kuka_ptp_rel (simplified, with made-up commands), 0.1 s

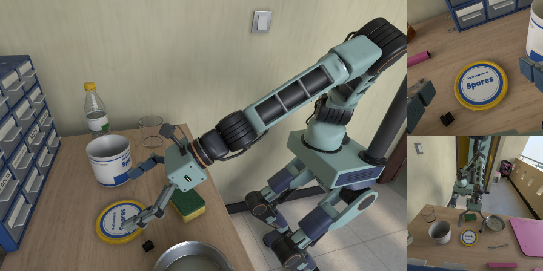R joints -54 42 -44 92 159 -6 56, 748 201 950, 83 -7 -55, -8 -100 -1, 138. Torso joints 229. Camera 701 582 1343, -26 -81 -53, -96 28 4

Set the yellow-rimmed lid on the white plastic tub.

PTP_REL {A1 0.76, A2 1.79, A3 0.16, A4 -1.01, A5 1.95, A6 0.77, A7 -1.15}
